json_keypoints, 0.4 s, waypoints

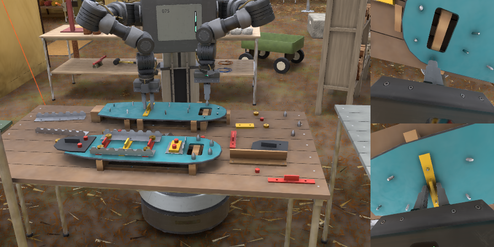R 411 -162 68, 0 0 -100, 20 98 0, 22. L 393 102 92, 0 0 -100, -15 -99 0, 0. Base. Camera 2108 -79 734, -91 4 -41, 6 100 -3
{"right": {"points": [410.1, -162.1, 188.4, 406.3, -182.7, 68.4, 414.9, -141.8, 68.4]}, "left": {"points": [392.9, 101.7, 212.1, 391.8, 91.8, 92.0, 394.7, 111.6, 92.1]}, "base": [0.0, 0.0, 0.000]}

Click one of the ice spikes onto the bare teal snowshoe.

{"right": {"points": [411.0, -162.5, 188.7, 406.3, -182.8, 68.7, 414.8, -141.9, 68.7]}, "left": {"points": [393.9, 101.3, 197.5, 391.8, 91.6, 77.5, 394.7, 111.4, 77.5]}, "base": [-0.1, 0.0, 0.000]}
